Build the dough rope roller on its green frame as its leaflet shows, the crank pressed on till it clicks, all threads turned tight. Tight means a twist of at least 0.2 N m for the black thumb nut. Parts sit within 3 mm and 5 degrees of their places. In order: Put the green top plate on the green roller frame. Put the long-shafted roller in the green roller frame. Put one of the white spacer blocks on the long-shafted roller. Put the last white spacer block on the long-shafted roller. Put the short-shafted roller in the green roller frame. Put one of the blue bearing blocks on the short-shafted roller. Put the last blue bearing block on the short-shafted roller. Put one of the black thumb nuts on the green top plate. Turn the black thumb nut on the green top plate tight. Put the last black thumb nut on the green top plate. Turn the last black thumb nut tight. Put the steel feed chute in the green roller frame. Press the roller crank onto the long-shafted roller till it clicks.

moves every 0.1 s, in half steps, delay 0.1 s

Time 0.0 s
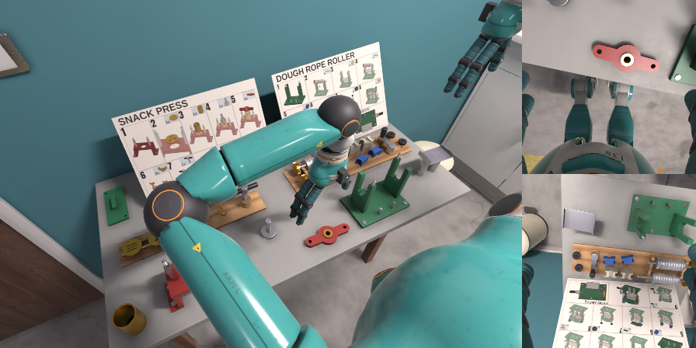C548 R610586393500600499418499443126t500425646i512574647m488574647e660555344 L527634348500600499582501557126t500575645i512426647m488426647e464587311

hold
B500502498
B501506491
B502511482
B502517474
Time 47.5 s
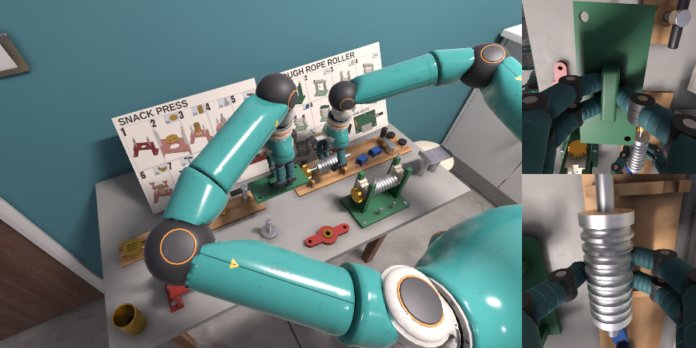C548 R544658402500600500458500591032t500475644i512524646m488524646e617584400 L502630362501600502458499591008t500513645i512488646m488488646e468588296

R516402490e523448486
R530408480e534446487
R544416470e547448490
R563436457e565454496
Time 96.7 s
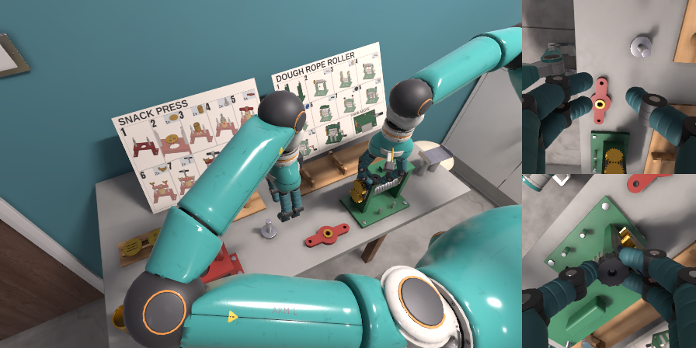C548 R565640368501600500408501539016t500484645i512517646m488517646e632573401 L503625340500600498458502591028t500523645i512478647m488478647e467587279

R499500502500616500500
R499500502500616500500
R499500502500616500500e503466479
R499500502500616500500
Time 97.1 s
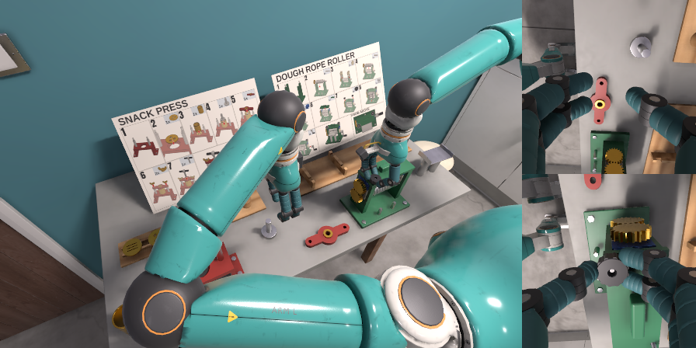C548 R565640368500600499471501596016t500483645i512516646m488517646e632566397 L503625340500600498458502591028t500523645i512478647m488478647e467586279

R499500502500616500500
R499500502500616500500e501466473
R500500502500608500500
R500500500500566500500
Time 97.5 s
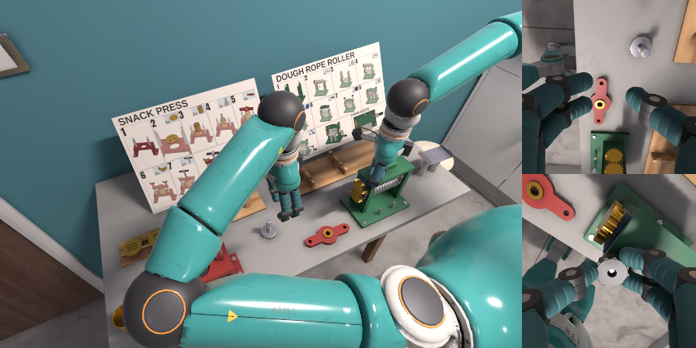C548 R564640368500600499555500584016t500483645i512516646m488517646e632559391 L503626340500600498458502591028t500523645i512478647m488478647e467586279

R500500500500524500500
hold
hold
R502498500500496500500t500511496i500492498m500491497
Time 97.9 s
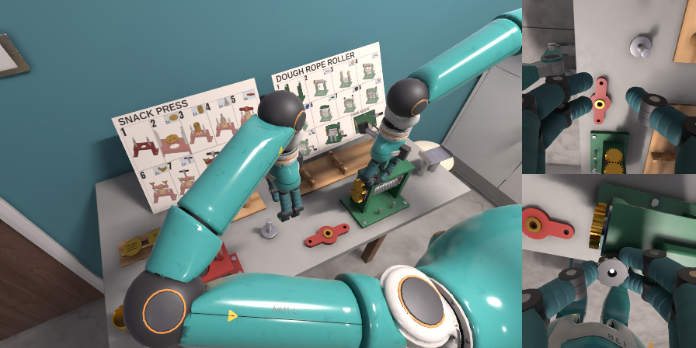C548 R564640368500600500577500563016t500483645i512516646m488517646e632557389 L503625340500600498458502591028t500523645i512478647m488478647e467586279

R502498500500494500500t500504499i500497499m500497499
R500500500500490500500t500499500i500501500m500501500
R500500500500478500500t500498500i500502500m500502500
R502500500500444500500t500497500i500503500m500503500e503512512
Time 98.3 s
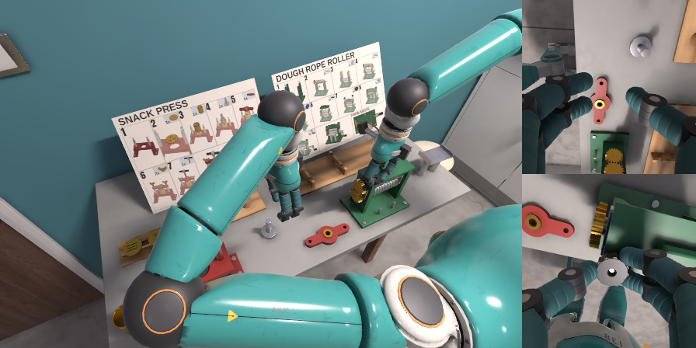C548 R564640368500600500575500567018t500482645i512517646m488518647e632557390 L503625340500600498458502591028t500523645i512478647m488478647e467586279

R502500500500410500500t500496500i500504500m500504500
R502500500500394500500t500495500i500504500m500505500
R502500500500390500500m500503500e500530523
R502500500502390500500i500502500
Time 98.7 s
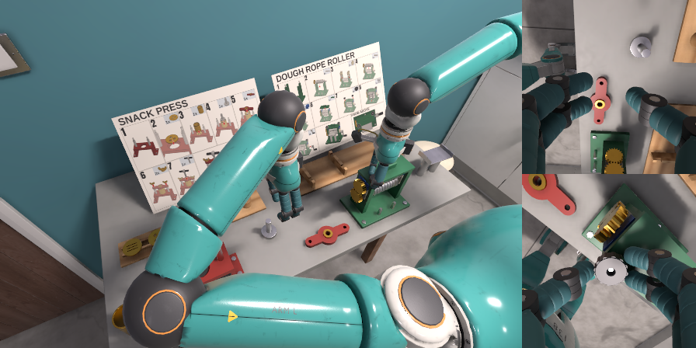C548 R565640368500600499525501597026t500478646i512521646m488522647e632562394 L503625340500600498458502591028t500523645i512478647m488478647e467586278

R502500500502392500500
R502502501500392500500e501528518
R502500501500392500500
R500500502500390500500
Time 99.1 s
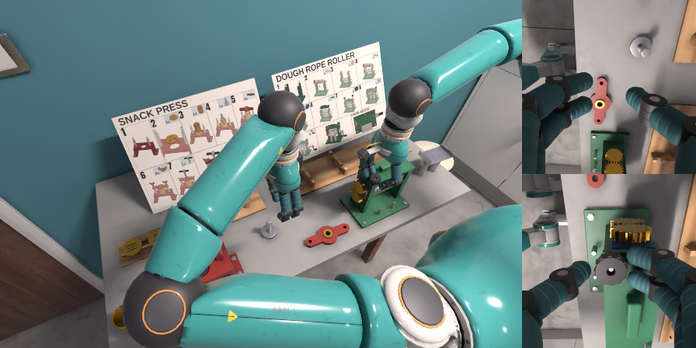C548 R565640368500600500446500584030t500476646i512523646m488523647e632568398 L503625340500600498458502591028t500523645i512478647m488478647e467586278

R500500502502390500500e498528515
R500500502502390500500
R500500502500390500500
R500500502500392498500e497528513
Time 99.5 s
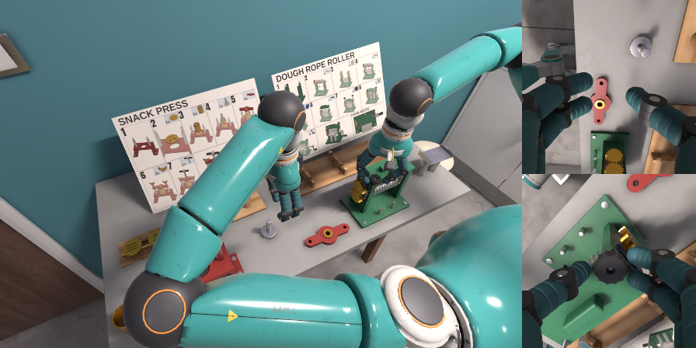C548 R565640369500600501401500516030t500476646i512523646m488523647e632575402 L503626340500600498458502591028t500523645i512478647m488478647e467586279

R499500502502392500500
R499500502502390500500e494522508
R499502502502390500500
R498500500500390500500
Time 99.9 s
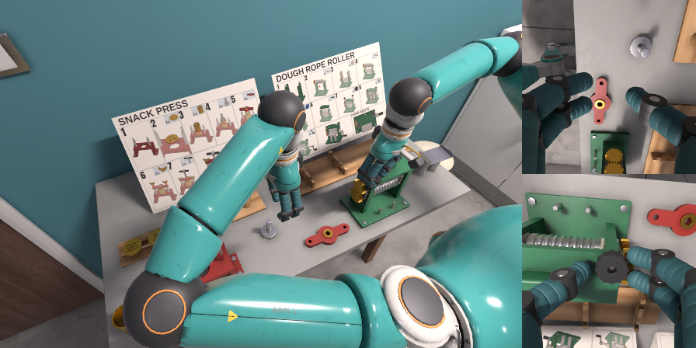C548 R565640369500600500421500438030t500476646i512523646m488523647e631581404 L503625340500600498458502591028t500523645i512478647m488478647e467586278

R498500500500392500500e493522506
R498500500502392500500
R498500500502390500500
R498500500502390500500e491524504
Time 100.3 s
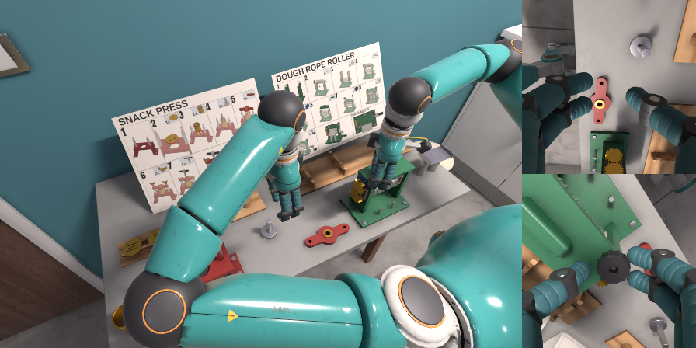C548 R565640369500600500492500400030t500476645i512523646m488523647e630586406 L503625340500600498458502591028t500523645i512478647m488478647e467586278

R498500499502390500500
R498500499502390500500e490520502
R498502499500392500500
R500500498500392500500
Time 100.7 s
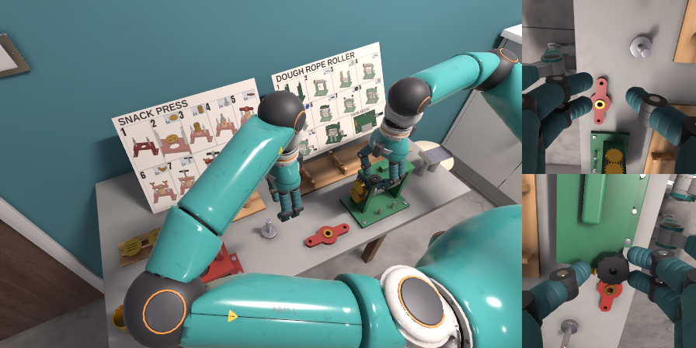C548 R564640369499600500576501435030t500476645i512523646m488523647e628593407 L503625340500600498458502591028t500523645i512478647m488478647e467586279

R500500498502390500500e492518502
R500500498502390500500
R500500498502398500500
R500500500502436500500
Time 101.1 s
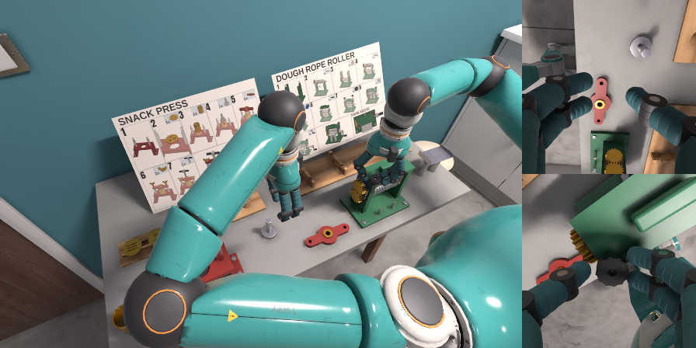C548 R564640369499600500600501501030t500476645i512523646m488523647e627596408 L503626340500600498458502591028t500523645i512478647m488478647e467587279

R500500500500478500500
hold
hold
R500500500500502500500t500505500i500496500m500495500
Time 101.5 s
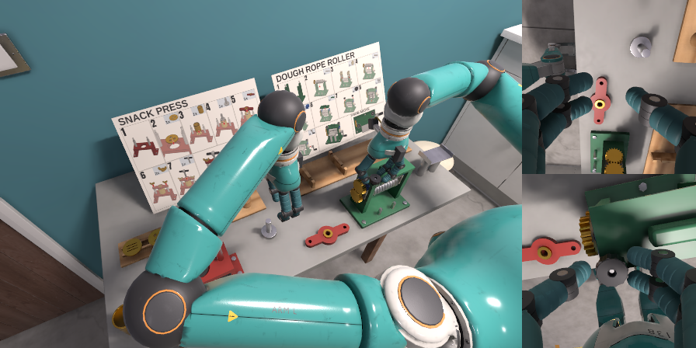C548 R564640369499600500596501529030t500476645i512523646m488523647e626598408 L503625340500600498458502591028t500523645i512478647m488478647e467587279

R500500500500506500500
R500500500500508500500t500505500i500496500m500495500
R500500500500510500500t500505500i500496500m500499500
R500500500500520500500t500505500i500496500e504488499
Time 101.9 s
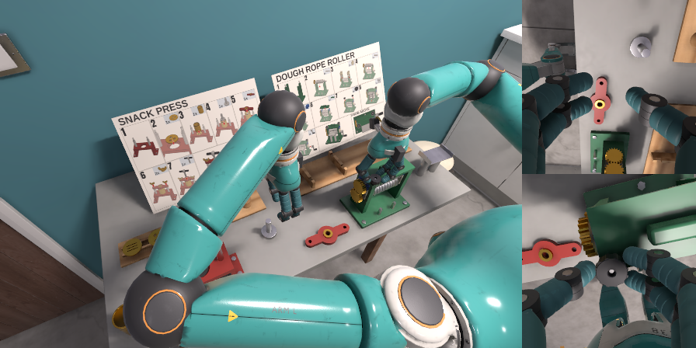C548 R564640369499600500597501525022t500481645i512519646m488520647e626598408 L503625340500600498458502591028t500523645i512478647m488478647e467587279

R500500500500534500500t500502500i500496500
R500500500500566500500t500500499i500495500
R500502502498598500500t500504499i500498500m500496499
R500502502498612500500t500509497i500496498m500493498e508478500
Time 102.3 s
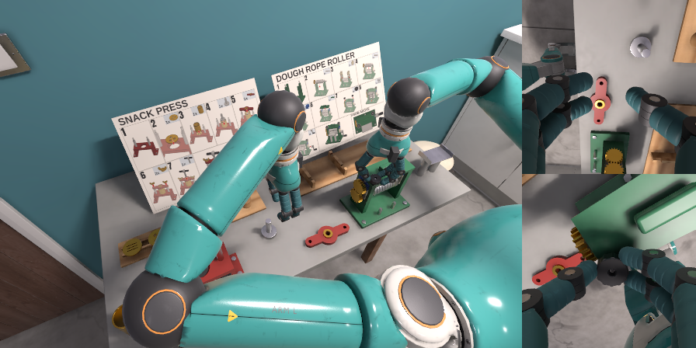C548 R564640369500600500599500486019t500482646i512516647m488521647e627596408 L503626340500600498458502591028t500523645i512478647m488478647e467586278

R500500500498616500500t500512496i500495497m500491497
R500500500500616500500t500512495i500493497m500491497
R500500500500616500500t500513495i500491497m500489497e509472496
R500500500498616500500t500514494i500490496m500488496
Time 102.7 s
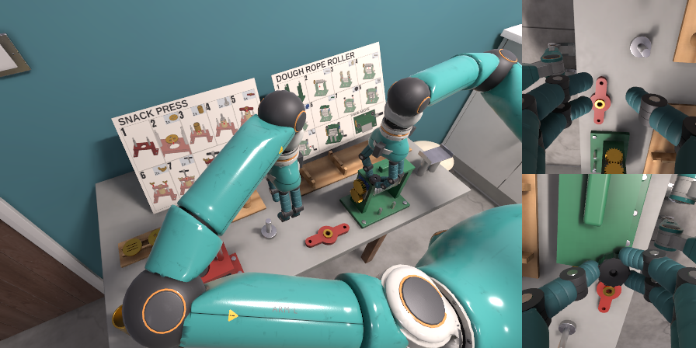C548 R565640369500600500554500416016t500484645i512516646m488519647e628591407 L503626340500600498458502591028t500523645i512478647m488478647e467586278

R500500500499616502500t500515494i500488496m500487496
R500500498500616502500e509472494
R500500498500616500500
R498500499498616500500
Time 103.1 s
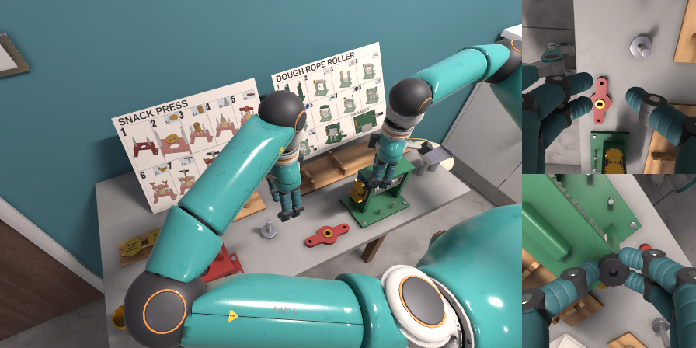C548 R565640369500600501469501405015t500485645i512516646m488519647e630585406 L503625340500600498458502591028t500523645i512478647m488478647e467586278

R498500500499616502500e508470490
R498500500500616502500
R498500500500616500500
R496500501498618500500e503474489
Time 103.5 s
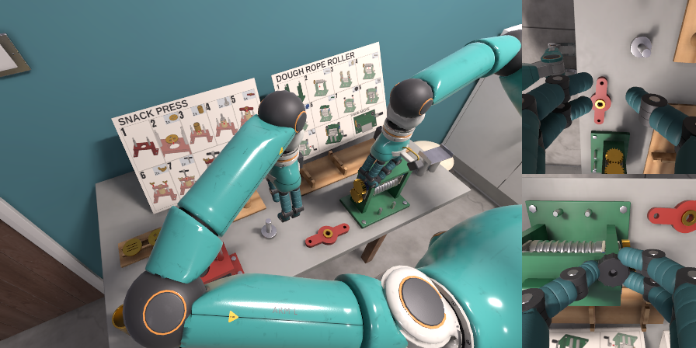C548 R566640368500600500407501462015t500484645i512516646m488519647e631579404 L503625340500600498458502591028t500523645i512478647m488478647e467586278

R496500501498618500500
R497500503500616502500e504468484
R497500503500616500500
R499500502500616500500e504468483
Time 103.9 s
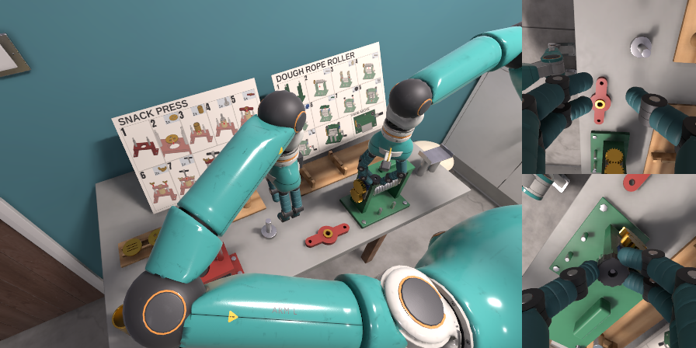C548 R565640368500600500412500547015t500484645i512515646m488518647e632573401 L503625340500600498458502591028t500523645i512478647m488478647e467586279

R499500502500618500500
R499500502500616500500
R499500502500616500500e503466479
R499500502500616500500
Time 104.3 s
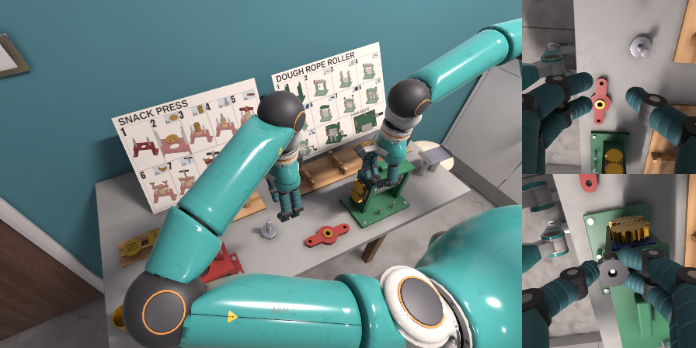C548 R564640368500600499480501598015t500484645i512515646m488518647e632567397 L503625340500600498458502591028t500523645i512478647m488478647e467587279

R500500502500616500500
R500500502500616500500e501464473
R500500502500608500500
R502500501500568500500
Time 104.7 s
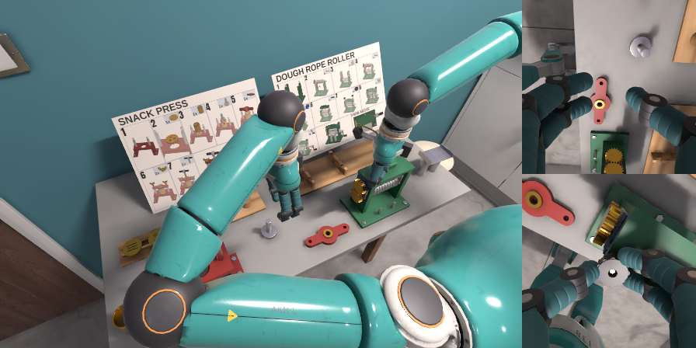C548 R564640368500600500562500578015t500484645i512515646m488518647e632560392 L503625340500600498458502591028t500523645i512478647m488478647e467586279

R502500500
hold
hold
Rt500508497i500495498m500494498
R502500500500496500500t500500499i500499500m500499500
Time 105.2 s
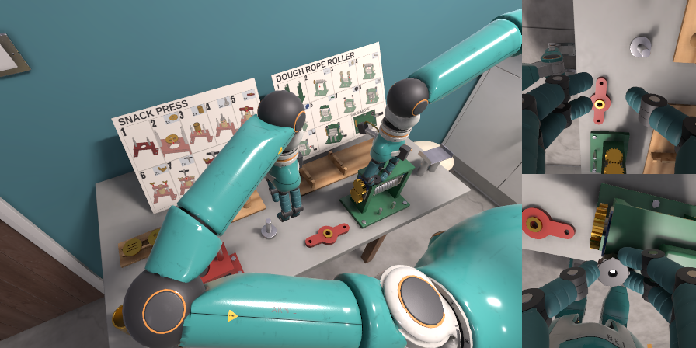C548 R564640368500600500577501564015t500484645i512515646m488518647e632557390 L503626340500600498458502591028t500523645i512478647m488478647e467586279

R502500500500488500500t500498500i500501500m500501500
R502500500500476500500t500498500i500503500m500503500
R501500498500444500500t500497500i500504500m500504500e501512510
R501500498502410500500t500493500i500506500m500506500
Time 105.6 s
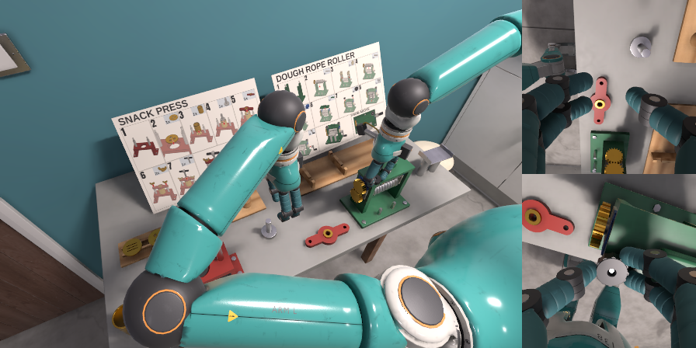C548 R564640368500600499566501575020t500481646i512518646m488520647e632558391 L503625340500600498458502591028t500523645i512478647m488478647e467586279

R502500500502394500500i500506500
R502500501500392498500t500496500i500504500m500501500e500532525
R502500501500390500500
R502500500502390500500
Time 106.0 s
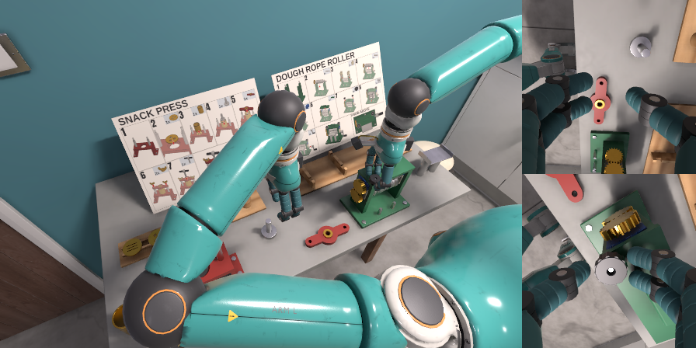C548 R565640368500600499494501600031t500475646i512523646m488525647e632564395 L503625340500600498458502591028t500523645i512478647m488478647e467586278

R502502501502390500500e498528517
R502500501500390500500
R502500501500392500500
R500500502502392500500e497526513
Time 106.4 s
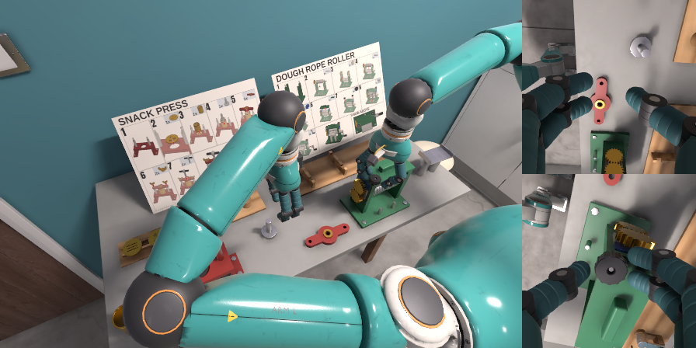C548 R565640368500600500422500562031t500475646i512524646m488524647e632571400 L503626340500600498458502591028t500523645i512478647m488478647e467586278

R500500502502390500500
R500500502501390498500e497526513
R499500502500390498500
R499500502500390500500e497526511
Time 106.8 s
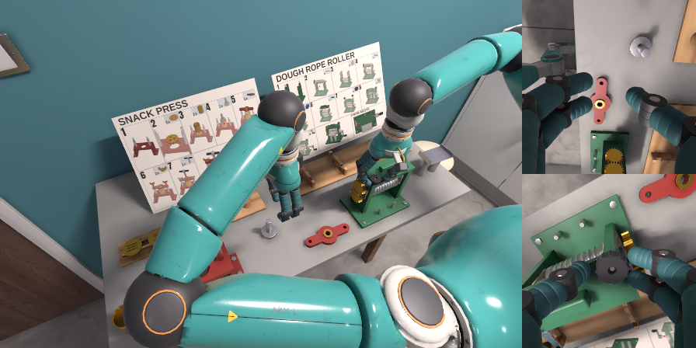C548 R565640369500600500401500485031t500475646i512524646m488524647e632577403 L503625340500600498458502591028t500523645i512478647m488478647e467586279

R499502502502390500500
R499500502502392500500e494524508
R498500500500392500500
R498500500500392500500e493522506
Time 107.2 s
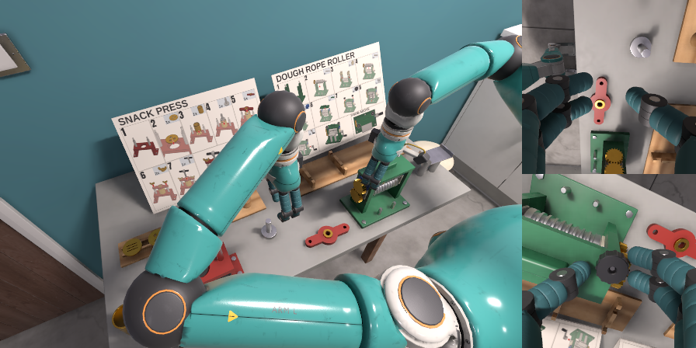C548 R565640369500600500444500417031t500476646i512524646m488524647e631583405 L503626340500600498458502591028t500523645i512478647m488478647e467586279

R498500500502390500500
R498500500502390500500
R498502500502390500500e493520504
R498502499502390500500
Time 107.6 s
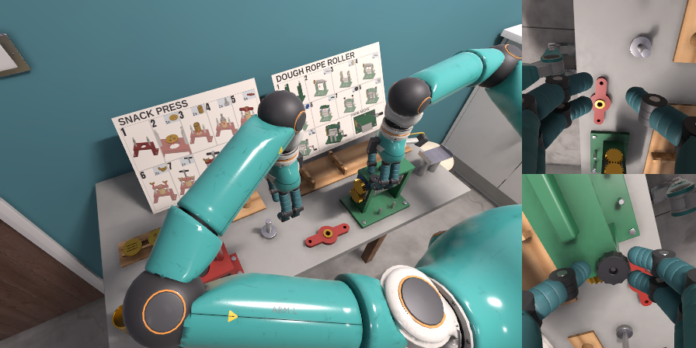C548 R564640369500600500524500403031t500476646i512524646m488524647e629588407 L503625340500600498458502591028t500523645i512478647m488478647e467586278

R498500499500390500500
R500500498500392500500
R500500498502392500500e492518502
R500500498502390500500
